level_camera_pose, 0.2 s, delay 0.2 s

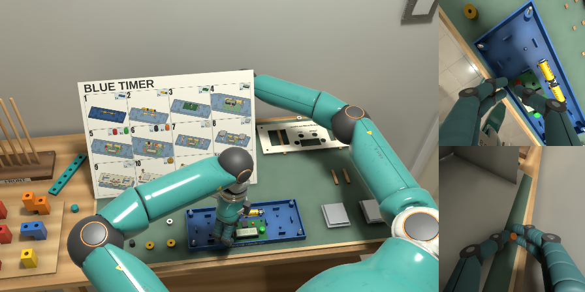R -98 954 923, -73 68 -7, -40 -34 85, 4, tips 0 -11 145, 12 8 145, -12 12 146. L 30 934 569, -3 100 -4, 46 5 89, 10, tips 0 12 143, 12 -15 147, -12 -16 147. Base. Camera 985, 1 74 67, 100 -1 0
R475738481427568493460466585004t500500500i500500500m500500500 L507734392497600496546505589010t500500500i500500500m500500500 B500500500

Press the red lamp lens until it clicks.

R475738481427568493460466585000t500502499i500499500m500497499 L507736391497600494546507588025t500515506i500499500m500501500
